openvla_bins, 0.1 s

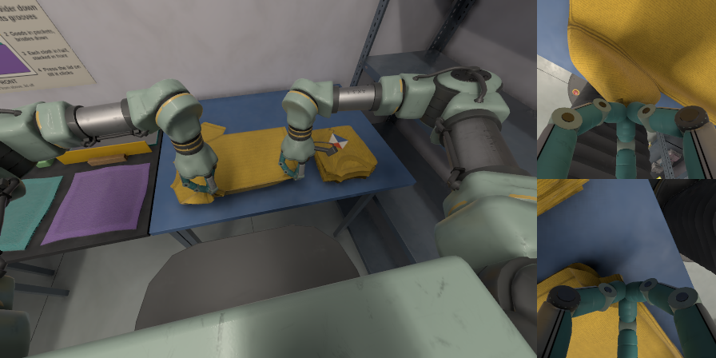R 83 -16 615, 2 66 75, -74 51 -43, 0, tips 0 -8 143, 5 3 142, -7 5 142. L -164 25 530, 1 63 78, 28 -75 60, 0, tips 0 9 142, 6 -4 142, -5 -3 141. Base. Head -12 54. Camera 551, 0 -58 -82

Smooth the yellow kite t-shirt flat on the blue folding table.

128 124 129 126 128 128 26 128 128 128 128 128 128 128 128 128 127 121 131 125 130 127 21 128 128 128 128 128 128 128 128 128 128 128 128 128 128
